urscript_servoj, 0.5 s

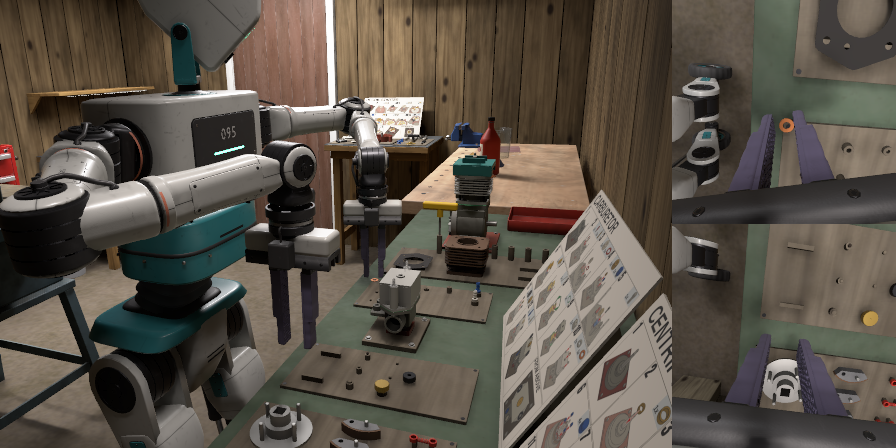R joints 82 54 -80 121 -92 95 -25, 385 -215 95, 0 0 -100, 100 3 0, 30. L joints 92 65 -108 129 -100 77 -10, 342 258 20, 0 0 -100, 97 26 0, 22. Torso joints 393. Base. Camera 732 -863 480, -38 88 -28, 92 39 -3
servoj([1.4272, 0.9430, -1.3941, 2.1058, -1.6079, 1.6660, -0.4425]) # right
rq_move(195) # right
servoj([1.6075, 1.1281, -1.8895, 2.2442, -1.7430, 1.3378, -0.1784]) # left
rq_move(212) # left
set_torso([0.393])
set_base([0.000, 0.000, 0.0000])

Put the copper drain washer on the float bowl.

servoj([1.4287, 0.9432, -1.3928, 2.1059, -1.6060, 1.6678, -0.4423]) # right
servoj([1.5912, 1.1399, -1.8687, 2.2552, -1.7461, 1.3505, 0.2683]) # left
rq_move(206) # left
set_torso([0.392])
set_base([0.000, 0.000, -0.0002])
